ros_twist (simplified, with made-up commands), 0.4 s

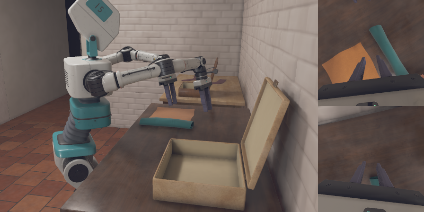R 648 -214 957, 14 -22 -97, -84 -54 0, 40. L 524 -23 955, 14 -22 -97, -84 -55 0, 40. Base. Camera -195 -1534 1416, 37 89 -28, 92 -38 0

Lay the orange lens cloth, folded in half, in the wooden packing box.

right_twist: {linear: {x: 0.000, y: 0.000, z: 0.000}, angular: {x: 0.00, y: 0.00, z: 0.00}}
right_gripper: {position: 0.040}
left_twist: {linear: {x: 0.000, y: 0.000, z: 0.000}, angular: {x: 0.00, y: 0.00, z: 0.00}}
left_gripper: {position: 0.040}
cmd_vel: {linear: {x: 0.000, y: 0.000}, angular: {z: 0.556}}
